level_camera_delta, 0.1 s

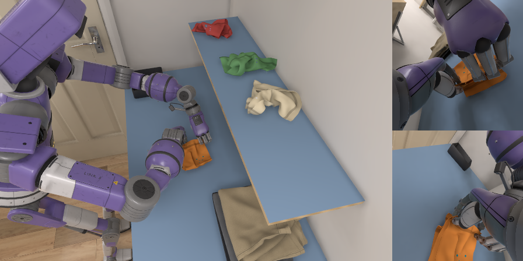R -95 896 678, 20 98 7, -17 -4 98, 0, tips 16 39 124, 23 52 122, 4 56 126, -13 60 122. L 1 897 703, 21 98 3, -33 4 94, 0, tips 16 -41 123, 21 -56 124, 4 -56 126, -13 -60 122. Base. Camera 1700, -2 76 65, 100 3 0

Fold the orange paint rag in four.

R504481488500500500499t502512497i497490495m500498499r500500500 L504480488500500501500t502490496i499512495m500502499r500500500 B500500500
